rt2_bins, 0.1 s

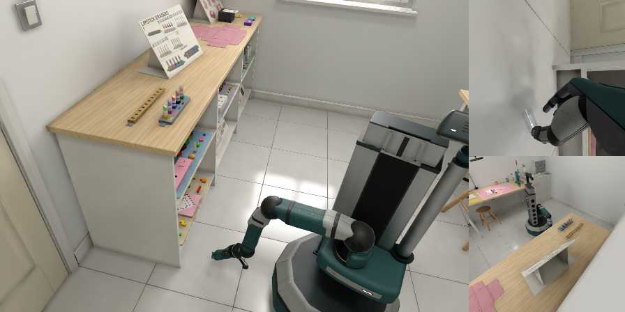R 112 -579 43, -42 -44 -79, 72 -70 0, 19, tips 15 23 124, 16 70 125, 6 44 74. Base. Camera 970 -35 1526, -68 -39 -62, -54 84 6

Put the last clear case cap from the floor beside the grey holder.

0 128 128 124 127 128 128 205 128 128 128 128 128 128 128 128 128 128 128 128
